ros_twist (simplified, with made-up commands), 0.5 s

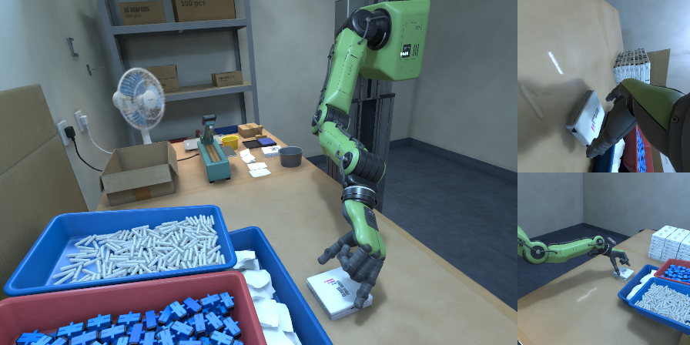R 607 -550 41, 3 -66 -75, 100 3 2, 69, tips 15 -10 123, 15 104 124, 6 44 74, -10 40 66. Camera 941 -776 435, -88 24 -41, 30 95 -8

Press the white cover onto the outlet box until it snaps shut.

twist: {linear: {x: 0.001, y: 0.000, z: 0.001}, angular: {x: 0.17, y: 0.00, z: -0.19}}
gripper: {position: 0.045}
thumb: {thumb_x: 0.000, thumb_y: 0.037, thumb_z: 0.001}
index: {index_x: 0.000, index_y: -0.029, index_z: 0.002}
middle: {middle_x: 0.000, middle_y: 0.000, middle_z: 0.000}
ring: {ring_x: 0.000, ring_y: 0.000, ring_z: 0.000}
